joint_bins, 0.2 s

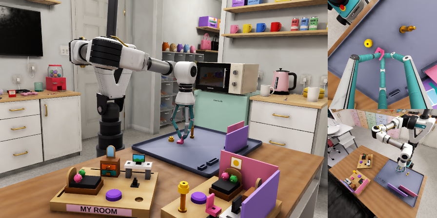R joints 96 24 -100 118 85 -81 75, 495 27 39, 0 0 -100, 94 34 0, 3, tips 0 -10 200, 5 5 199, -6 5 199. Torso joints 267. Base. Camera 1124 -841 374, -64 74 -20, 75 66 3

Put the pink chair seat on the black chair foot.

130 128 128 128 130 128 128 0 128 128 128 129 128 129 128 127 128 128 128 128 128
